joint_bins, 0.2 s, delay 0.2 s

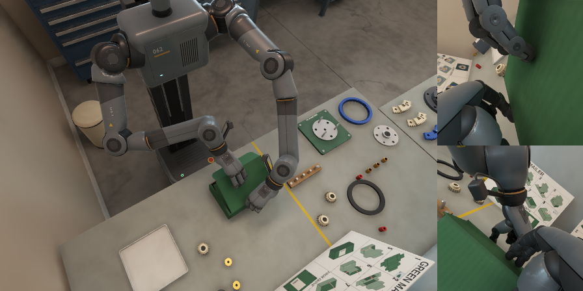R joints 33 29 -54 113 9 -81 61, 549 -1 1008, 8 4 -100, 99 15 9, 69, tips 17 1 123, 27 86 125, 6 87 125, -16 86 121. L joints 86 28 -131 50 12 35 76, 675 28 927, 11 0 -99, -17 99 -2, 20, tips 17 -21 123, 26 -71 125, 6 -44 75, -13 -40 67. Torso joints 763. Base. Camera 814 -245 1892, -40 25 -88, 51 86 2

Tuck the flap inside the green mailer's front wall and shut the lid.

122 132 127 128 115 143 132 151 128 134 129 128 129 128 128 130 128 128 127 128 128 128 128 128 128 128 128 54 128 128 128 128 128 128 128 128 128 128 128 128 128 128 128 128
